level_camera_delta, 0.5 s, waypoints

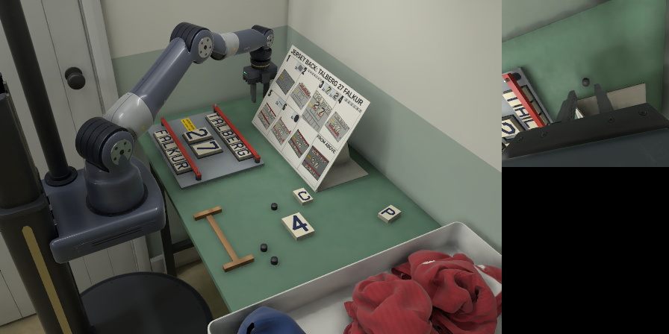R 30 857 1515, -1 100 0, 90 1 44, 35. Base. Camera 925, 0 61 79, 100 0 0

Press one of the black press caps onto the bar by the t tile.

R501508500500500500500 B500500500
